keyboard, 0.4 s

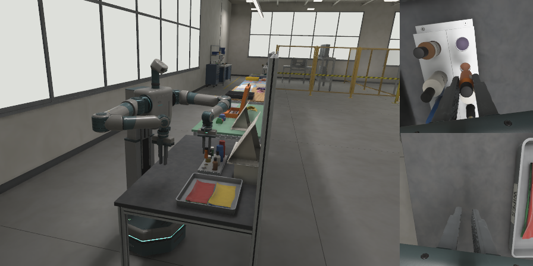R -202 674 1588, -1 100 0, 91 1 -41, 20. L 68 708 1876, 0 100 1, -97 0 23, 25. Base. Camera 832, 1 29 96, 100 -3 0

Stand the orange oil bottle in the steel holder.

L> f23 s1 x6
